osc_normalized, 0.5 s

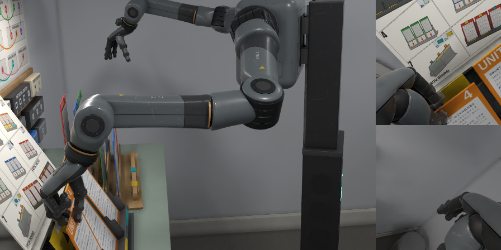R 723 -394 357, 0 0 -100, 91 -42 0, 96, tips 17 -13 122, 29 106 123, 6 107 125, -18 107 121. L 353 694 209, -18 -9 -98, -92 -34 20, 0, tips 17 -39 122, 24 -52 124, 6 -52 124, -14 -42 56. Base. Camera -176 1572 689, 29 -92 -28, -96 -29 -4

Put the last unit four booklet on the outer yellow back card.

[0.000, 0.000, 0.000, 0.000, 0.000, 0.000, -1.00, 0.000, 0.000, 0.000, 0.000, 0.000, 0.000, 0.000, 0.000, 0.000, 0.000, 0.000, 0.000, -0.018, -0.007, 0.014, 0.000, 0.000, 0.000, 1.00, -0.032, 0.200, 0.102, 0.012, -0.124, 0.057, 0.000, -0.093, 0.053, 0.000, 0.000, 0.000, 0.000, 0.000, 0.000]
